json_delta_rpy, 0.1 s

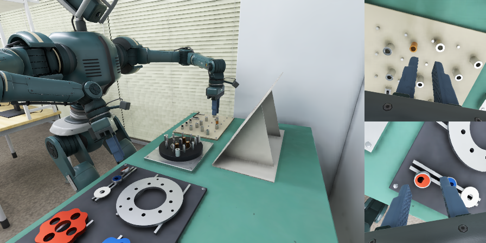R 355 -202 61, 43 -1 -90, 63 -71 31, 42. L 503 277 78, 0 0 -100, 0 -100 0, 22. Base. Camera 780 -574 363, -44 82 -35, 89 46 -3

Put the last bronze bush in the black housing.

{"left": {"position": {"x": 0.8, "y": 5.1, "z": -8.0}}}
